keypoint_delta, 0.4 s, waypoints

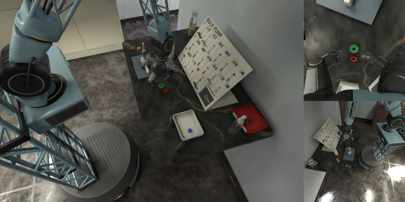R 24 765 634, 0 100 -1, 85 1 52, 33, tips 0 -30 158, 30 124 157, 0 27 160, -30 125 157. Camera 1551, -3 83 55, 100 4 0

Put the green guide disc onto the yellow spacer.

R501532499t500500500i500500500m500500500r500500500
